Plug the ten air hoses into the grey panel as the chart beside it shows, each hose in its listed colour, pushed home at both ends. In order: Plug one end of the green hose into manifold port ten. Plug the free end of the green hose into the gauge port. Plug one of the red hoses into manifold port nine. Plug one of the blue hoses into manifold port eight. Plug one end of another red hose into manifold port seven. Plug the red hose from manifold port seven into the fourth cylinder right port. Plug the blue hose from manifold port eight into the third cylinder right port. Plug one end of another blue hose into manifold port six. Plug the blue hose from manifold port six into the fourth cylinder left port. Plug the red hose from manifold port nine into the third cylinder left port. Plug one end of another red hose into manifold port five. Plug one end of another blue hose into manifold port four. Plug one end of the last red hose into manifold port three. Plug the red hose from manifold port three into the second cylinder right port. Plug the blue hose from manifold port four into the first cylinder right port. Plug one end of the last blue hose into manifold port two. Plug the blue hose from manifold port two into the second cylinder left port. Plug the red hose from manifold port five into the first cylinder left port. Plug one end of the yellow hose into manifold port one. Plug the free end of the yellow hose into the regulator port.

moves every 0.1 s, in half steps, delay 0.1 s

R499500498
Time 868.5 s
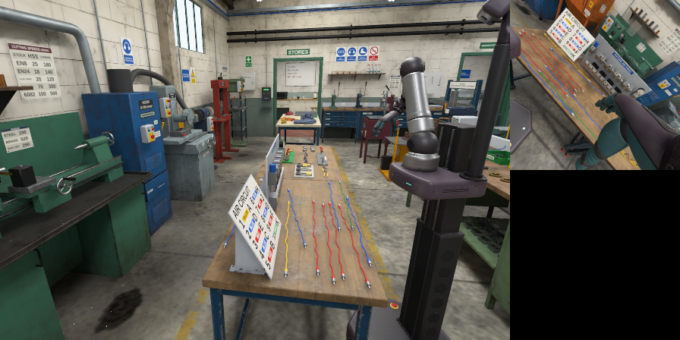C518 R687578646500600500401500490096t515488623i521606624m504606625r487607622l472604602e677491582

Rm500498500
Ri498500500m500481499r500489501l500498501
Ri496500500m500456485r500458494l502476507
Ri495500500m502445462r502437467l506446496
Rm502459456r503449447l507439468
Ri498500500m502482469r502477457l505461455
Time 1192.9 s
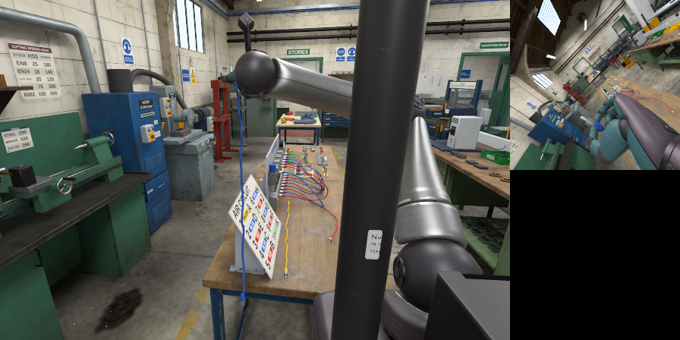C518 R488501442430513570571500571002t519534606i518557607m507545562r490544556l478542551e585521408

B501466501
B501473501
B501479500
B500487500
B500494500
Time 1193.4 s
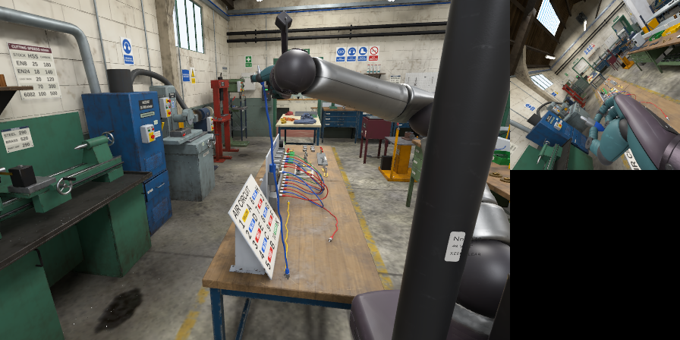C518 R504501441430513570571500571002t519534606i518557607m507545562r490544556l478542551e602521407

B500496503
B500493509
B501486516
B502479522
B503473529
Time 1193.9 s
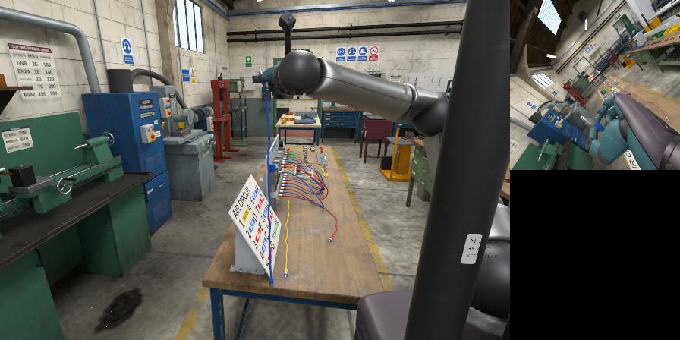C518 R504502440429514569570500572002t519534606i518557607m507545562r490544556l478542551e604521407

B503468536
B503462542
B504456548
B505451554
B506447560
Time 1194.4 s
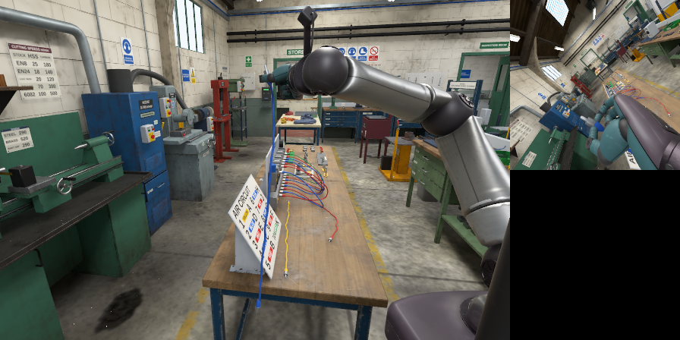C518 R508501427420514558559500581002t519534606i518557607m507545562r490544556l478542551e611521409

B507443564
B508439569
B508435573
B509431576
B509429579
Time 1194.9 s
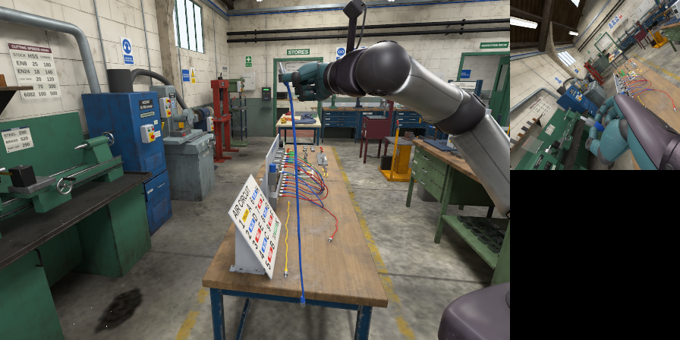C518 R516501408409514538538500592002t519534606i518557607m507545562r490544556l478542551e620521414

B510427582
B510425584
B511423585
B511423586
B511423587
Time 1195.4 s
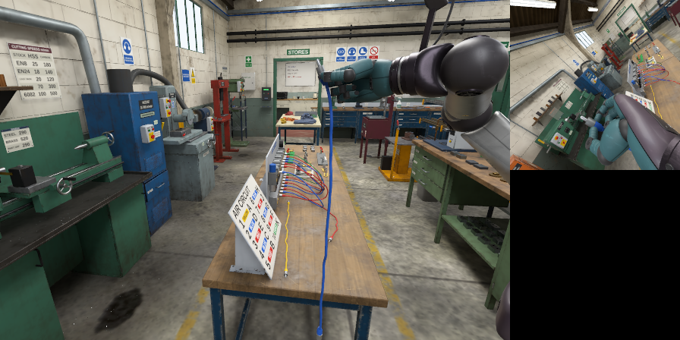C518 R533501387401514510510500599002t519534606i518557607m507545562r490544556l478542551e631521423

B510423586
B510424585
B510426584
B510427582
B510429579
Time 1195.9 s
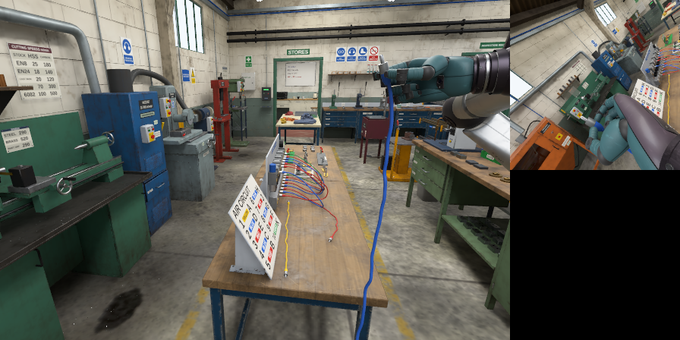C518 R556501372403513480479500598002t519534606i518557607m507545562r490544556l478542551e638521435

Rt500510496 B509432576
B508435573
B507439569
B507443564
B506447559
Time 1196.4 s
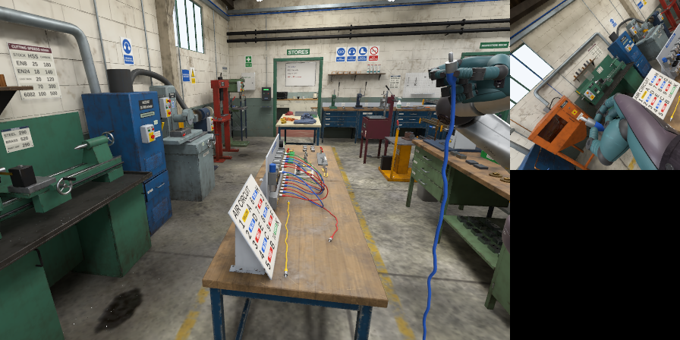C518 R579501364412514454454500589002t518534606i518557607m507545562r490544556l478542551e641521447

B505452553
B504457548
B504463542
B503468535
B502474528
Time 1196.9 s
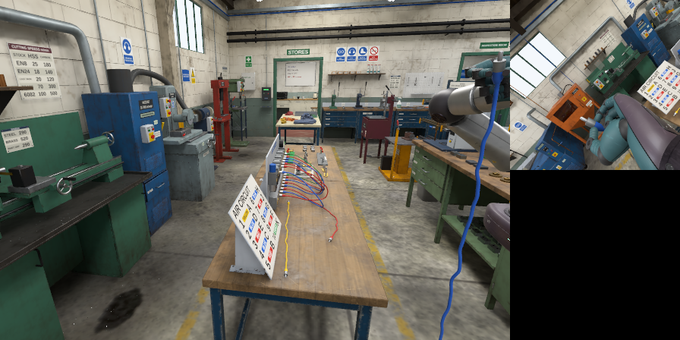C518 R594501363421514440439500580002t518534606i518557607m507545562r490544556l478542551e641521456

B501480522
B501487516
B501493509
B501496503
B502492500
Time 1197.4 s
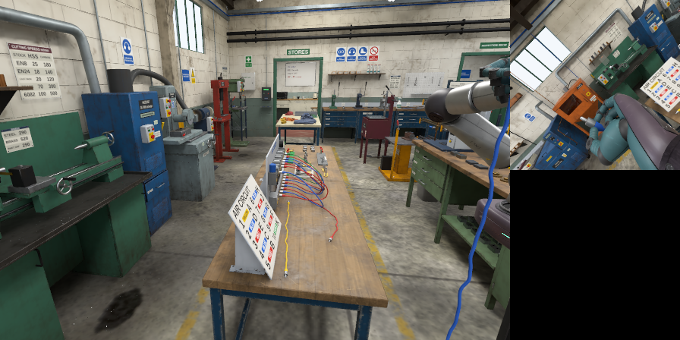C518 R602501364427513433433500574002t518534606i518557607m507545562r490544556l478542551e641521460

B504484499
B507475499
B509467499
B512459500
B514451500
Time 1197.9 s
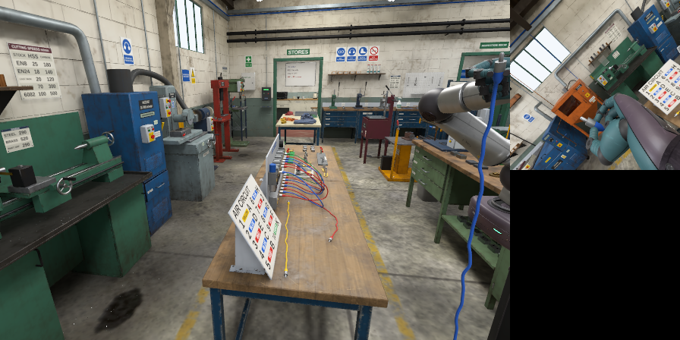C518 R601501371427514433433500574002t518534606i519557607m507545562r490544556l478542551e640521470

B516445500
B517440499
B518436499
B519433500
B519430500
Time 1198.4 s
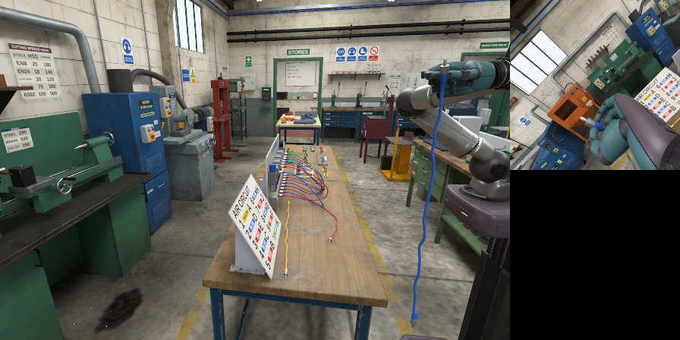C518 R596501403426514434433500574002t518534606i519557607m507545562r490544556l478542551e636521499

B520428499
B520428499
B520429500
B519432500
B519434499
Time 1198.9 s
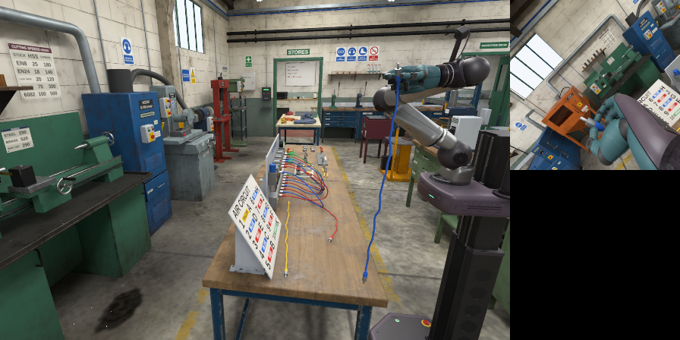C518 R591501441426514434433500574002t518534606i519557607m507545562r490544556l478542551e630521537

B518439499
B516443500
B514449500
B512456500
B510464499
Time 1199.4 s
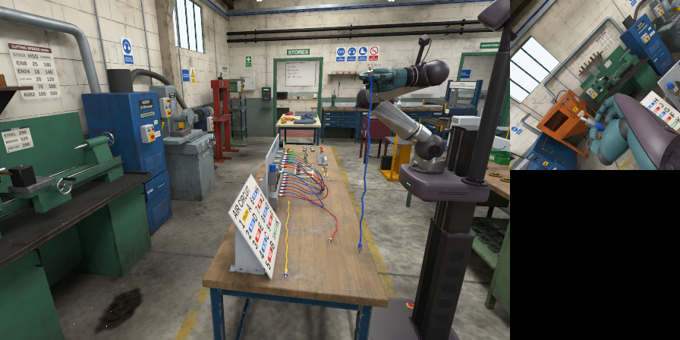C518 R587501470426514434433500574002t518534606i519557607m507545562r490544556l478542551e626521568

B508472500
B506480500
B503489500
hold
hold
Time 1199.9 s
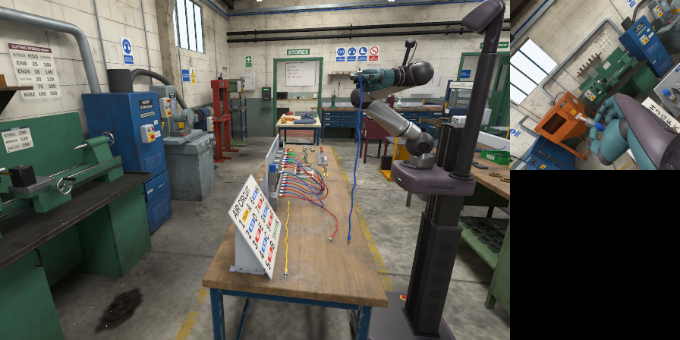C518 R585501487426513434433500574002t518534606i519557607m507545562r490544556l478542551e624521582

hold
hold
hold
hold
hold
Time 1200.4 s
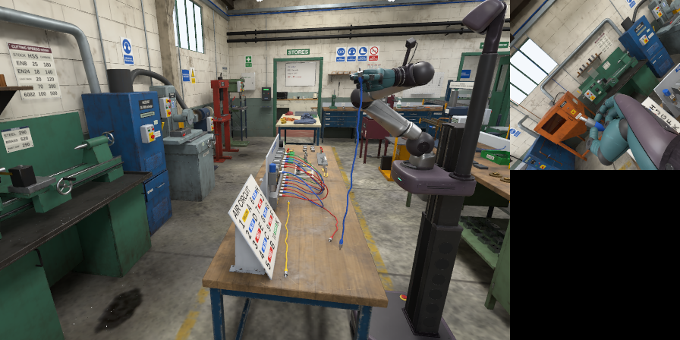C518 R585501486426514434433500574002t518534606i519557607m507545562r490544556l478542551e624521582

hold
hold
hold
hold
R492500500
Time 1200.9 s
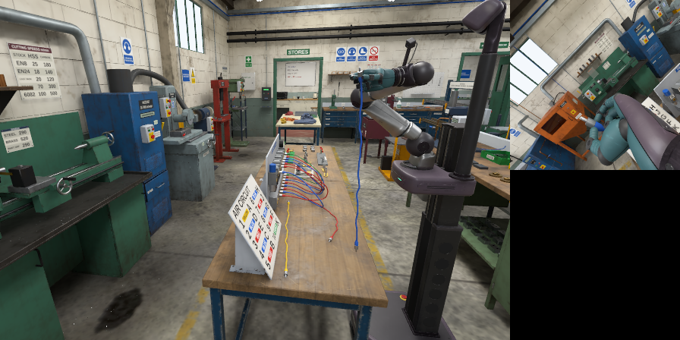C518 R585501486426514434433500574002t518534606i519557607m507545562r490544556l478542551e624521582

R475504495501502502500
R448512487
R426520483501504504500
R414530486501506504500
R415542501501508504500t501512494
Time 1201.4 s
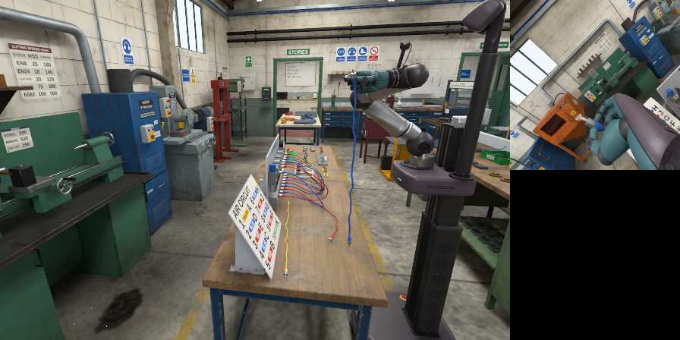C518 R577503484425513435434499575002t518534606i519557607m507545562r490544556l478542551e623522581

R435556526502510501500t502514492i503487492e481532514
R461570552504510499500t502516491i503485491e486532536
R485582576507512496500t503518489i504483489e492532555
R501588592507514496500t502517490e500528567
R509594598508518493500t501513494i502488493m500500499r500500499l500501500e504526568
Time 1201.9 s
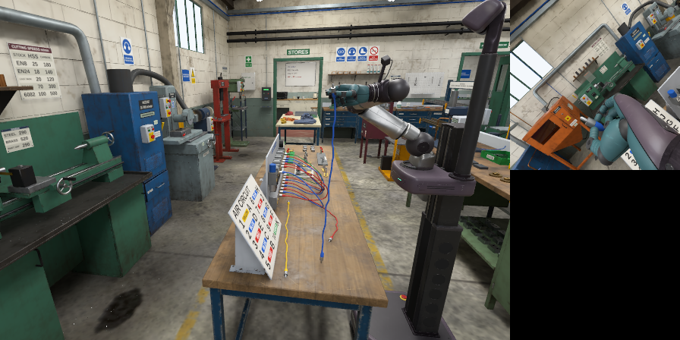C518 R564515489421514440439497579001t518535605i519557607m507545562r490544556l478542551e620528585

R511598597510518491500t501512495e507526563
R512600595510522486500t501514493i501486491e510518553
R513600592510524484500t504517490i497485489m500500501l501500500e525490547
R515602591512526484500t505519488i497483488e546454534
R515602590514528483500t506521486i503481486r500500501e561428521
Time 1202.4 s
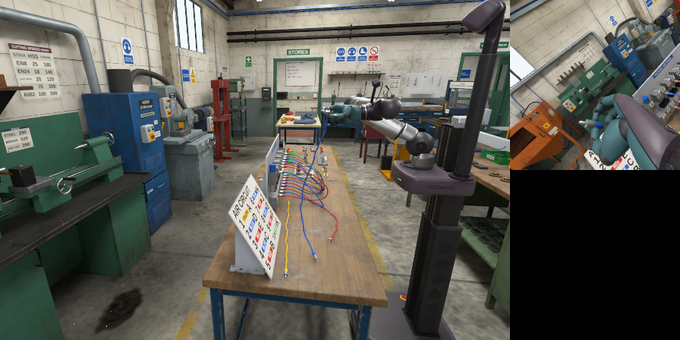C518 R565534508416522451449495586001t516535606i523557607m507545562r490544555l478542550e622532598

R515604591513528481500t504522486i504480486e567420507
R513604590513530479500t504522486e561426494
R513604592513530479500e541450492
R513604590513528479500e529462485
R511602591513528479500e510484493
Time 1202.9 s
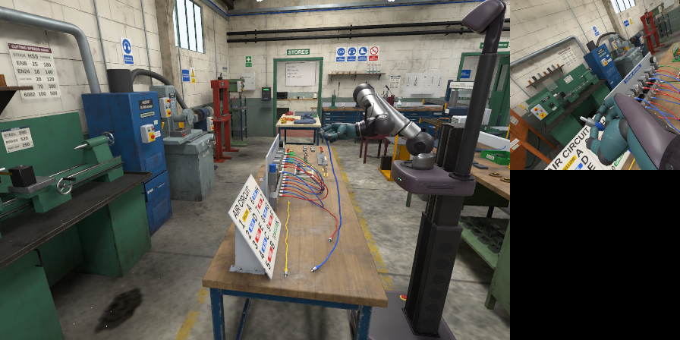C518 R567559529411538473468492594001t518535605i519557607m507545563r490543556l478542550e634518600

R511602591510528478500e506488492
R509602591507526475500e501498496
R509602589506526473500
R507602590503524470500
R505604591503524468500
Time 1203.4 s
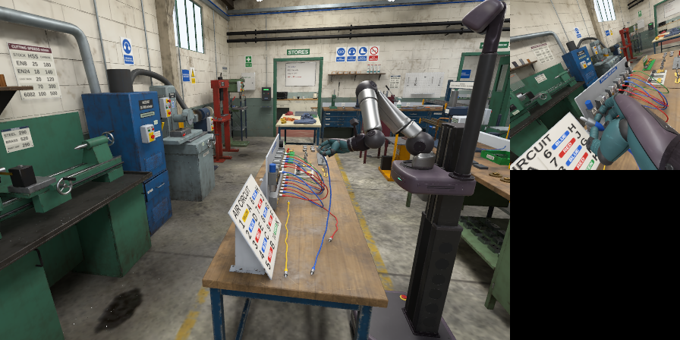C518 R569581548415553493485489598001t518535605i519557607m507545563r490543556l478542550e635516599

R503602593501522468500
R505602591501522468500t503520487i504481487e483548539
R503602591499522471500t503521487
R500604588499522471500t503520487
R493606586498520471500t503516491i503485491m500500499r500500499
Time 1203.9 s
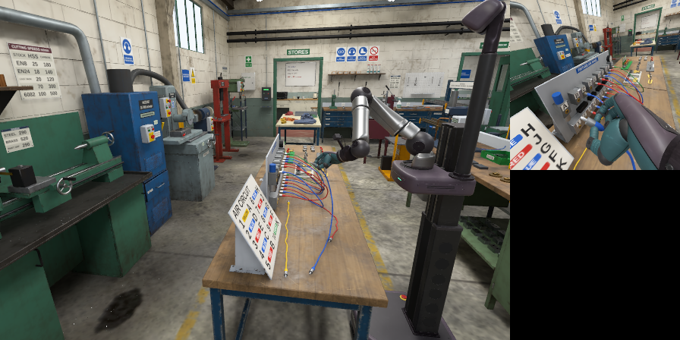C518 R570602566427569505497490599001t518535605i519557607m507545563r490543556l478542550e632524606

R485610582495518470500t503514492i503487492e480562537
R478614578491514471500t503517491i503485491e483566539
R471616576490512474500t502519489i504483489e483574539
R466616573488510474500t502521487i504481487m500500501e483576534
R463616570488510474500t503522486i505480486e482578531
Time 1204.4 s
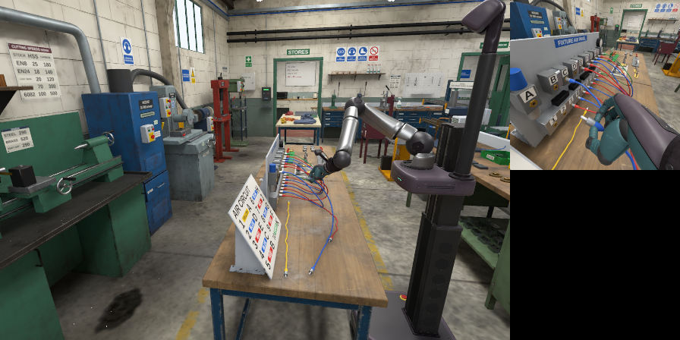C518 R567625583444582511508492599001t519535605i519557607m507545562r490543555l478542550e628537613

R461614571489510476500t503522486e483580526
R458612569489510478500
R455604566491508484500
R449594559494504487500
R442576551496502493500t501523486i505478485
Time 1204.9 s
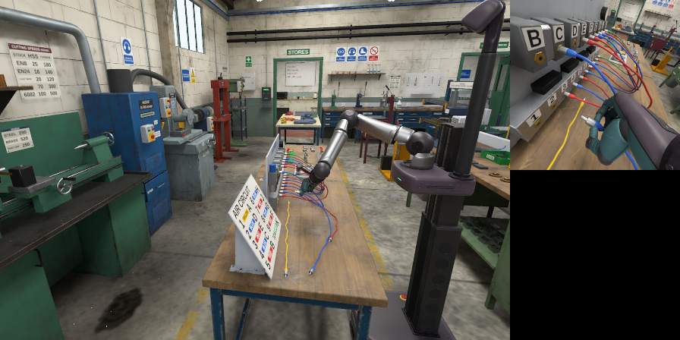C518 R558652599462592507516499599001t519535605i519557607m507545563r490543555l478542550e624553619

R438558544
R439538533
R446524523t503524485i505477484
R460512512
R473504506
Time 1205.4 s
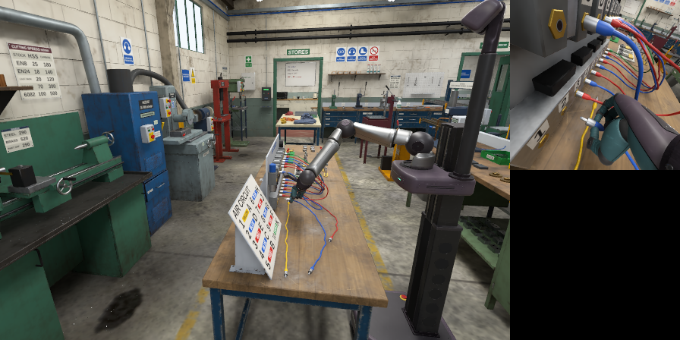C518 R546665608465593506516500599001t518536606i519557608m507545563r490543555l478542550e620564616

R486500502t503522486i505479485
Rt502518489i504482488m500500499
Rt502514493i503486492m500500498r500501499l500500499
Rt501512494i502488493m500500499r500500499
Rt501512494l500500501
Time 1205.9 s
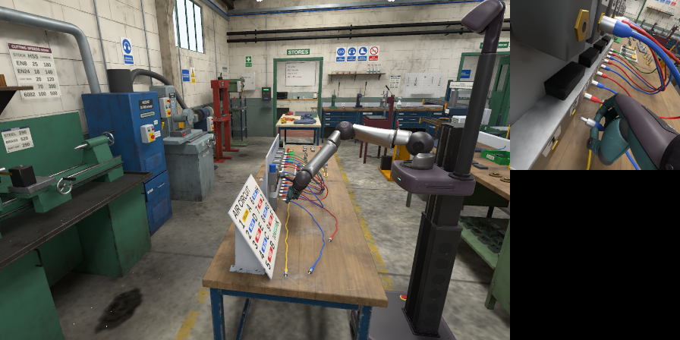C518 R542666608465593506516500599001t518535606i518557608m507545562r490544555l478542550e619566615

Ri501488493m500500501r500500501l500500501
hold
hold
R502498499t505512494
hold
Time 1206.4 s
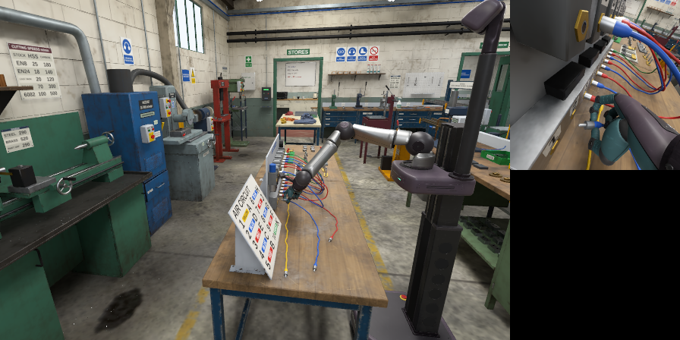C518 R542666608464593506516500599000t515536606i527555607m507545562r490544556l478542550e619566615

hold
Rt505512493i494489493
R502498499
hold
Rt506513493
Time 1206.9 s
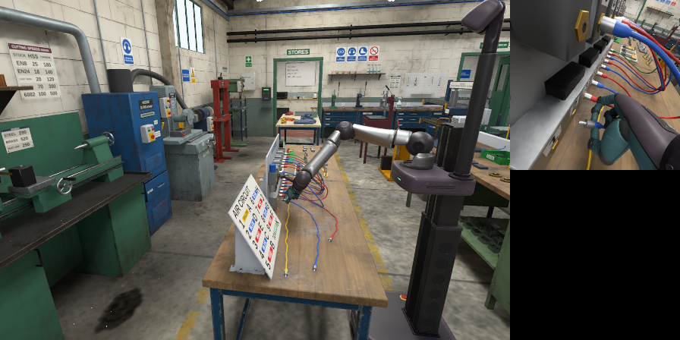C518 R542666608464593506516500599000t516535606i525556608m507545562r490544556l478542551e619566615

hold
R504500499
R509502495500502500500
R515506487501504502500
R525510480501508502500e498514499
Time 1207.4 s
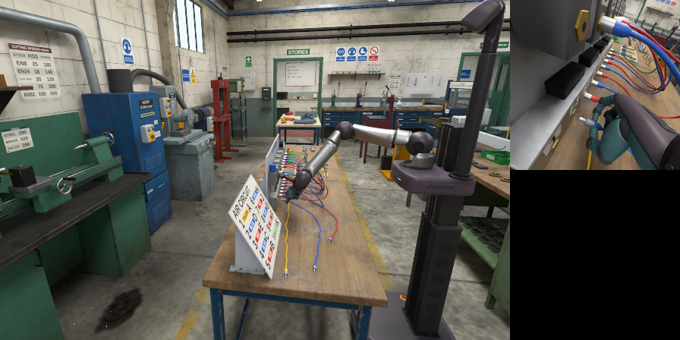C518 R542666608464593506517500599001t519535606i523557608m507545562r490544556l478542551e618566615

R535516471501510502500e494516494
R545520463501514504500e493516492
R550526460501514504500e490518486
R548528460501514504500
R540532467501512502500
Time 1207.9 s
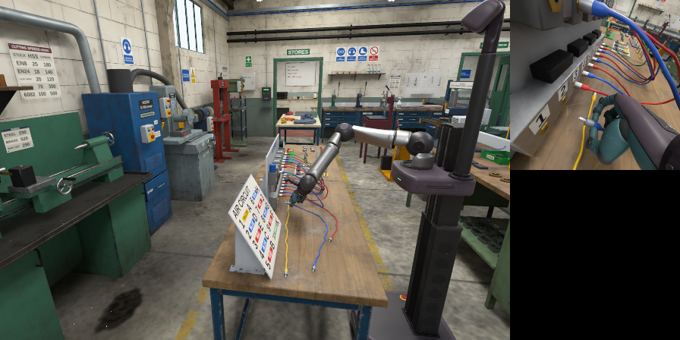C518 R549669602463593509524500597001t519535606i523557608m507545562r490544556l478542551e618569614

R528534475
R518534484500506500500
R510532493
R506526498
R504520499
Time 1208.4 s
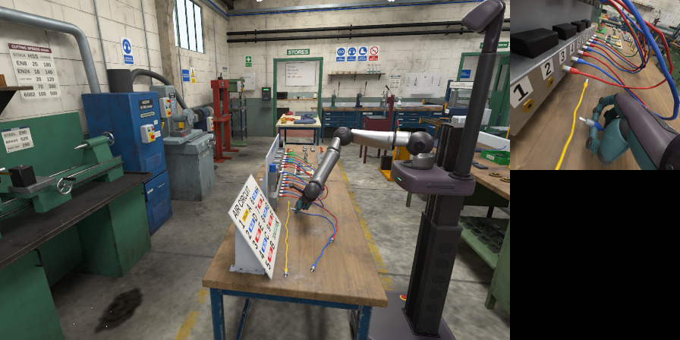C518 R554676597463592512530500595001t519535606i523557608m507545562r490544556l478542551e616573611

R502512499
hold
R502502501
hold
hold
hold
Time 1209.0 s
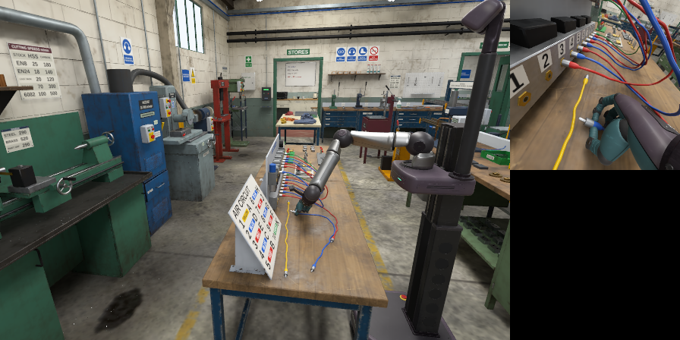C518 R555679597463592512530500595001t519535606i523557608m507545562r490544556l478542551e615575610

hold
R502498499501500502500
Rt503509496i498490494
Rt501502499i499498499
Rt500498500i501501500
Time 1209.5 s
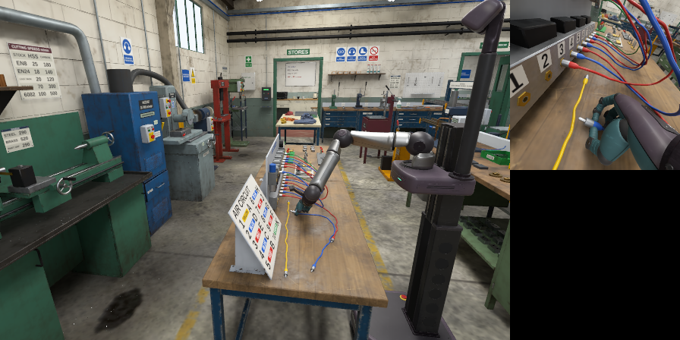C518 R555679597463592512530500595002t519534606i522557609m507545562r490544556l478542551e615575610

Rt500497500i502503500
Rt499494500i501508499m500500501r500499501l500499501
Rt498490501i497511499m500499505r500498503l500500503
Rt498495500i496508499m500499506r500498507l501499503
Ri497503500m500500506r500499504l501498505
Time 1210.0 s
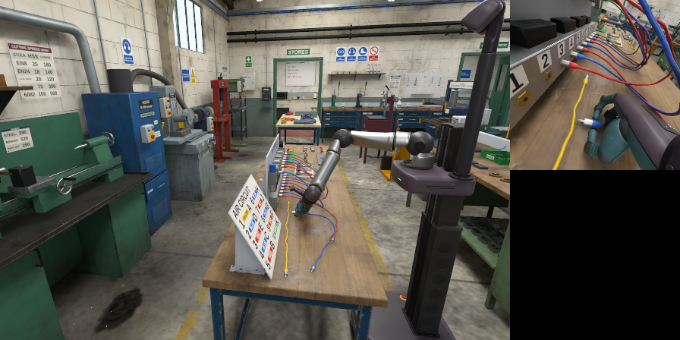C518 R555679597463592512530500595013t519527607i522565608m507545564r490543557l477542552e615575610

Ri498499500m500500506r500497504l501499503
Rt500501500i498499500m500499505r500498503l501498504
Rm500499504r500499503
Rr500500502l500499503
Rr500500502l500500502
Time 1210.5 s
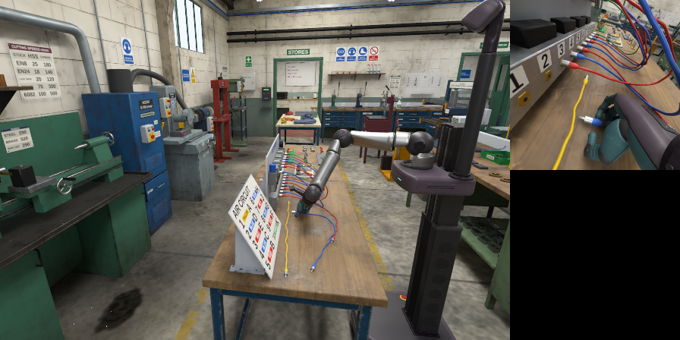C518 R555679597463592512530500595015t518526607i518568608m507544573r490539564l479539558e615575610

Rr500501501
Rt500502500i500498500r500501501
R502502501t500503499i500497499
R502506501t500509497i501492497m500500498r500500498l500500498
Rt501514494i502487494m500500497r500500497l501500497
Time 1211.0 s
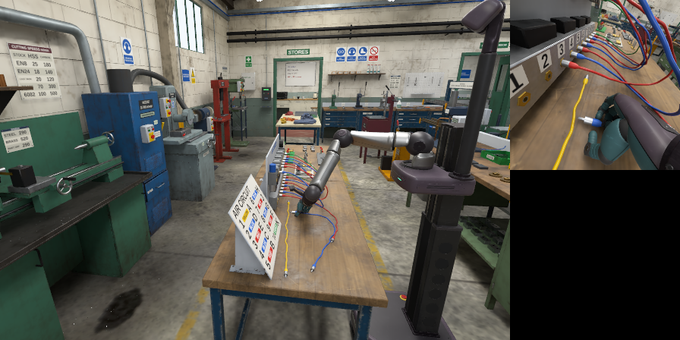C518 R555679597463592512530500595011t518528606i518566607m507544574r490540566l479539560e615575610

Rt501513494i502488494m500500497
R502500499t500495501i499504503m499500500r499500500l501500500
Rt499493503i499506504m500500502r500500502l500500502
Rt499492503i499507504r500500502
Rt499494503i499506503m500500502r500500502l500500502
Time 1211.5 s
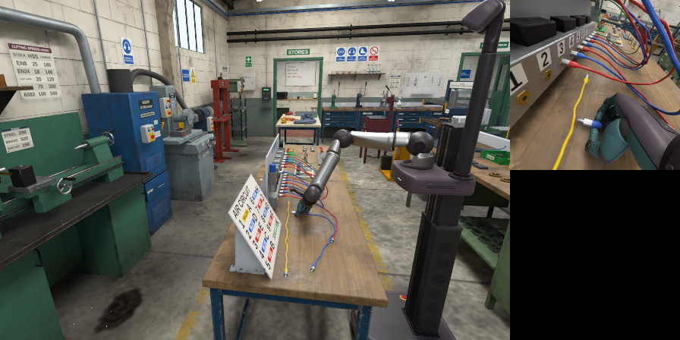C518 R555680597462592512530500595007t518531605i518563607m506543572r490540565l479539558e615576610

Rm500500502
hold
Ri499501501
Rt500502499i500497499m500500499r500500499l500500499
Rt500508497i501491496m500500497r500500497l500500498
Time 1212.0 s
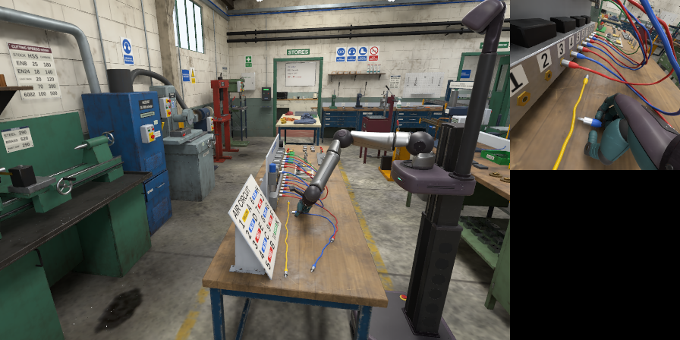C518 R555680597462592512530500595011t518528606i517565608m506543574r490540566l479539560e615576610

Rt501515493i503485492l501500497
Rt502520490i504482489m500500497r500500497
Rt502516493i503486493m500500497r500500497l501501497
Rt501511496i502490497m500500497
Rt500506498i501494499m500500497r500500497l500500498
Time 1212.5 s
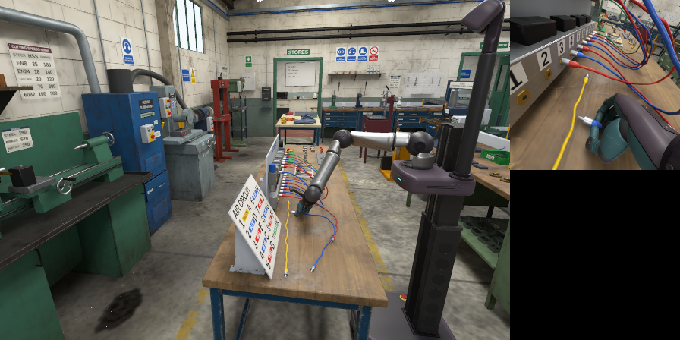C518 R555680597462592512530500595000t519536604i519559605m507543570r490540562l479540556e615576610

Rt500507497i501493497m500500497r500500497l500500498
Rt500509495i501490495m500500497l500500498
Rt501511493i502488493m500500497r500501497l500501498
Rt501513492i503487492m500500497l500501498
Rt501515491i503485491m500501498
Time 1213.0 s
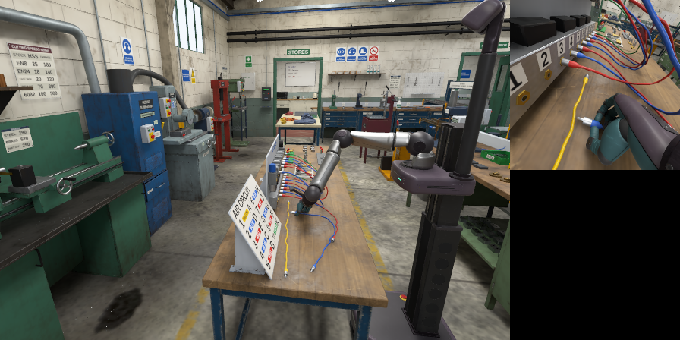C518 R555680597463592512530500595000t519536605i518558606m507544565r490540558l479540553e615576610

Rt501512494i503489494m500501498r499501499l500501499
Rt500507496i501493496m500501498r499501499l500501499
Rt500506497i499494497m500501499
Rt501508495i498492495r500502499
Rt501510495i501490495
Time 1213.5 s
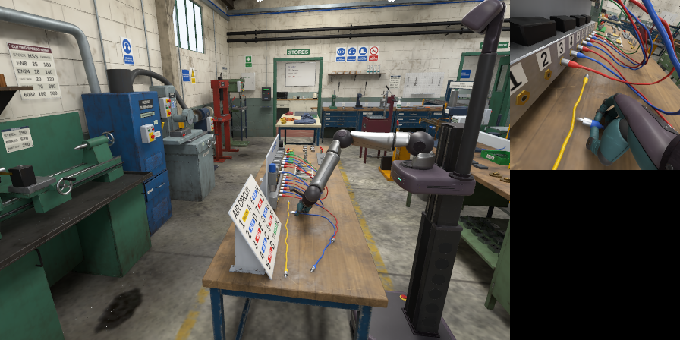C518 R555680597463592512530500595002t518535605i519559606m507545562r490542556l478542551e615576610

Rt501513493i502488494
Rt501508496i502492497
R502494499t501509495i502491496
R502488499t501511494i502489494
R501474502
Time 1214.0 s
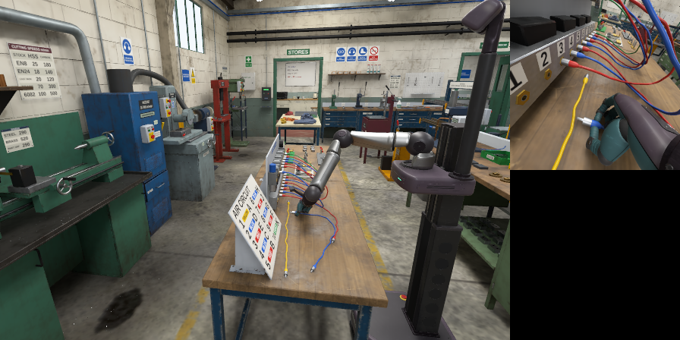C518 R555680597463592512530500595002t519535605i519558606m507545562r490543555l478542551e615576610

R499460504t500507497i501494497
R494448514499496498500t500505498i501495498
R490442522499494498500
R483446534499492496500t500508497i501492497
R477452542499490496500
